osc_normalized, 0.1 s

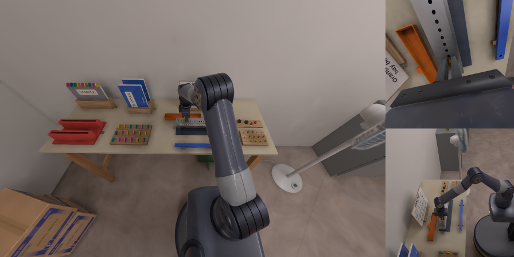R 589 192 88, -1 0 -100, -100 1 1, 10. Base. Head 0 52. Camera 17 154 723, 62 0 -79, 0 -100 0

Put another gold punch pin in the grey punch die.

[0.000, 0.000, 0.000, 0.000, 0.000, 0.000, 1.00, 0.000, 0.000, 0.000, 0.000, 0.000]
